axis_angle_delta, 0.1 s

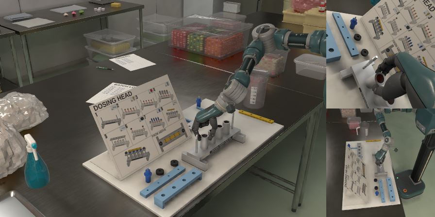R 503 84 114, 0 2 -100, 94 35 1, 24, tips 15 27 124, 24 66 126, 6 65 125, -10 42 56, -22 42 51. Base. Camera 63 1232 861, 43 -78 -45, -88 -47 -1

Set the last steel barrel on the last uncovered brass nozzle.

position: 0.0 0.0 -0.1; gripper: 2.1; thumb: 0.0 -0.1 0.0; index: 0.0 0.1 0.0; middle: 0.0 0.1 0.0; ring: 0.0 -0.1 0.0; little: 0.1 0.0 0.0
base: 0.0 0.0 0.0
